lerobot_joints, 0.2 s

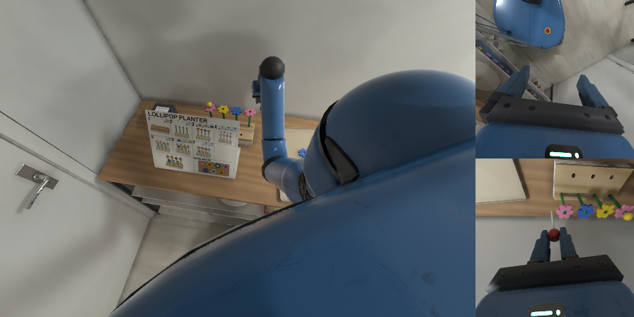R joints 30 24 111 -1 -110 1, 533 -478 295, 35 -22 -91, 51 86 -1, 23. L joints -1 -52 143 0 -92 0, 137 215 113, 0 0 -100, 0 100 0, 94. Torso joints 755. Base. Camera 84 -38 864, 41 -29 -87, -58 -82 0
{"right_j1.pos": 29.7, "right_j2.pos": 23.8, "right_j3.pos": 110.8, "right_j4.pos": -1.0, "right_j5.pos": -110.3, "right_j6.pos": 0.7, "right_grip.pos": 24, "left_j1.pos": -0.6, "left_j2.pos": -51.6, "left_j3.pos": 143.2, "left_j4.pos": 0.0, "left_j5.pos": -91.7, "left_j6.pos": 0.5, "left_grip.pos": 100, "t1.pos": 755.2, "forward.pos": 0.0, "left.pos": 0.0, "turn_left.pos": 0.0}

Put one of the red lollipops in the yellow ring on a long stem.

{"right_j1.pos": 24.1, "right_j2.pos": 28.6, "right_j3.pos": 102.9, "right_j4.pos": 0.6, "right_j5.pos": -106.8, "right_j6.pos": -1.3, "right_grip.pos": 0, "left_j1.pos": -0.5, "left_j2.pos": -51.6, "left_j3.pos": 143.2, "left_j4.pos": 0.1, "left_j5.pos": -91.7, "left_j6.pos": 0.5, "left_grip.pos": 100, "t1.pos": 755.2, "forward.pos": 0.0, "left.pos": 0.0, "turn_left.pos": 0.0}
